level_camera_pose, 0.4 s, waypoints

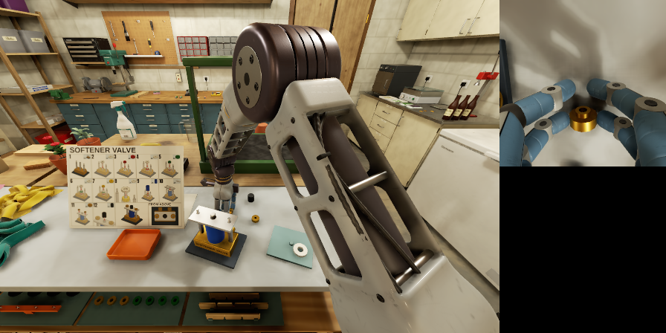R -92 531 512, -1 100 0, 21 0 98, 10, tips 18 -14 146, 18 12 146, -18 21 146, -18 -22 146. Camera 551, 0 54 84, 100 0 0
R477633378499600500521500598010t500500500i500500500m500500500r500500500

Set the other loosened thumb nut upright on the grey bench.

R477633378499600500521500598045t500483500i500518501m500509500r500491500
